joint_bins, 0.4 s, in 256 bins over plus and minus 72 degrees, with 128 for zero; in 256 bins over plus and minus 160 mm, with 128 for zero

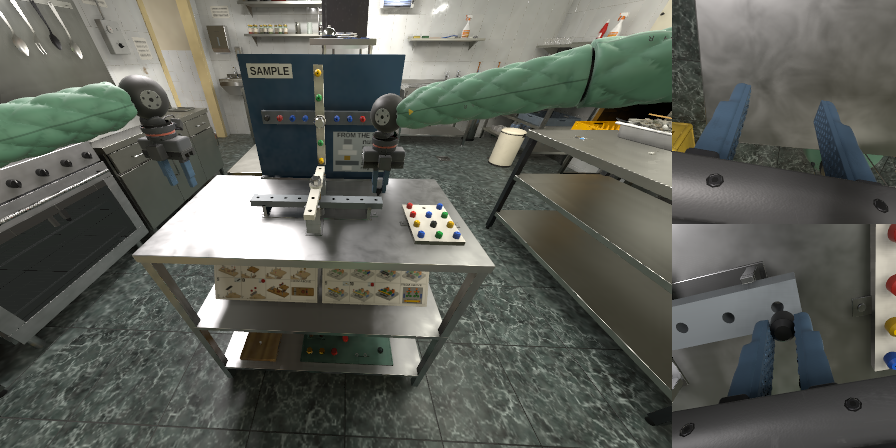R joints 122 35 -120 104 -67 75 -119, 762 -124 104, 0 -1 -100, -3 -100 1, 17. L joints 107 67 -94 106 99 -98 -149, 724 442 142, 0 0 -100, -14 -99 0, 50. Torso joints 538. Camera 149 4 431, 80 0 -61, 1 -100 0

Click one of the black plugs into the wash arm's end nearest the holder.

128 128 128 128 128 128 129 0 128 128 128 128 128 128 128 116 128
